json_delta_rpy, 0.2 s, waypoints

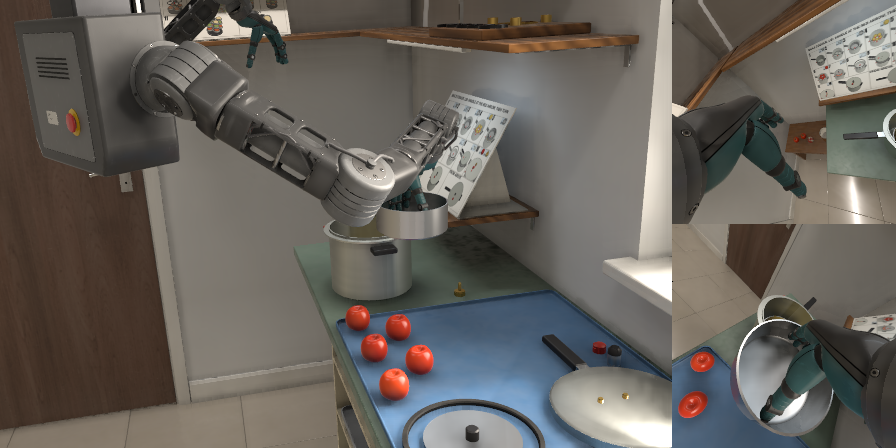R 531 -288 251, -4 -12 -99, 27 95 -13, 96, tips 17 -13 123, 22 121 117, 4 119 123, -17 117 118. L 579 264 563, 0 0 -100, -100 0 0, 96, tips 15 12 123, 21 -106 124, 4 -106 125, -13 -107 122. Base. Camera -531 -1239 687, 63 71 -31, 74 -67 -6

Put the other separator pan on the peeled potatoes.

{"right": {"position": {"x": 18.9, "y": 50.4, "z": 10.0}, "rotation": {"roll": 1.2, "pitch": 0.1, "yaw": 0.2}, "thumb": {"thumb_x": 3.4, "thumb_y": -21.3, "thumb_z": -10.8}, "index": {"index_x": 3.3, "index_y": 7.6, "index_z": -5.9}, "middle": {"middle_x": 0.0, "middle_y": 1.0, "middle_z": -0.4}, "ring": {"ring_x": -5.8, "ring_y": 13.8, "ring_z": -8.6}}, "left": {"position": {"x": -0.2, "y": 0.2, "z": -0.7}}, "base": {"forward": -0.5, "left": 0.3, "turn_left": 0.0}}
